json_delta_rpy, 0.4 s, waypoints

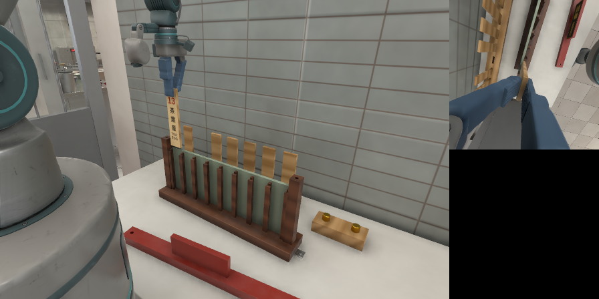R 437 302 379, -1 0 -100, -96 -28 1, 8. Base. Camera 102 -425 534, 54 74 -40, 80 -60 0

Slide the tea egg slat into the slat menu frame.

{"arm": {"position": {"x": -1.6, "y": -0.9, "z": -105.6}, "rotation": {"roll": 0.0, "pitch": -0.1, "yaw": 0.3}, "grip": 0.00}, "base": {"forward": 0.0, "left": 0.1, "turn_left": 0.0}}
